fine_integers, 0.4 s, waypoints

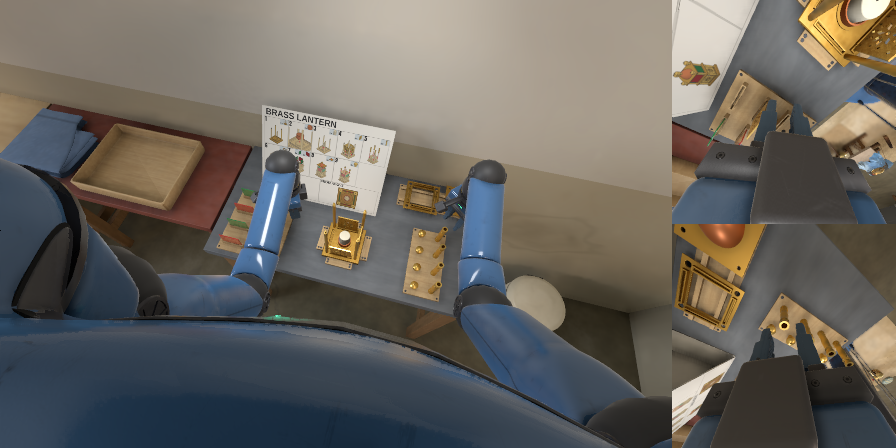R 576 -214 143, 0 0 -100, -71 -71 0, 34. L 493 254 130, 1 -1 -100, -89 -45 0, 22. Base. Camera 91 16 940, 43 12 -89, 26 -97 0
57611,-21380,14293,29032,-11990,-27,3372,49319,25396,12986,26704,-16457,150,2247,0,0,0

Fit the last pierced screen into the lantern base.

57603,-21373,14299,29029,-11989,-26,3372,50072,33929,12033,22438,-22032,71,2247,-15,-2,0
